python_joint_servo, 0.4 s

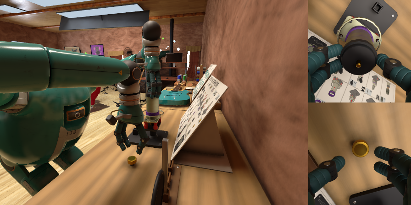R joints 127 71 -86 111 104 -84 -94, 488 -169 67, 0 0 -100, -94 34 0, 39, tips 0 -29 146, 12 28 147, -12 27 147. L joints 135 43 -68 82 -73 106 -166, 510 16 209, 0 0 -100, -53 85 0, 43, tips 0 30 145, 12 -30 147, -12 -30 147. Torso joints 337. Base. Camera 657 -566 328, -22 94 -26, 97 23 -1
right.servo_j([2.218, 1.247, -1.503, 1.937, 1.814, -1.469, -1.642])
right.gripper.move(0.039)
right.move_thumb(0.000, -0.029, 0.146)
right.move_index(0.012, 0.028, 0.147)
right.move_middle(-0.012, 0.027, 0.147)
left.servo_j([2.360, 0.754, -1.183, 1.428, -1.277, 1.849, -2.889])
left.gripper.move(0.043)
left.move_thumb(0.000, 0.030, 0.145)
left.move_index(0.012, -0.030, 0.147)
left.move_middle(-0.012, -0.030, 0.147)
torso.move(0.337)
base.move(0.000, 0.000, 0.000)

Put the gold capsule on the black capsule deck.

right.servo_j([2.185, 1.242, -1.543, 1.952, 1.772, -1.411, -1.635])
right.move_thumb(0.000, -0.028, 0.145)
right.move_index(0.012, 0.027, 0.147)
left.servo_j([2.354, 0.753, -1.186, 1.433, -1.276, 1.845, -2.882])
left.gripper.move(0.030)
left.move_thumb(0.000, 0.031, 0.145)
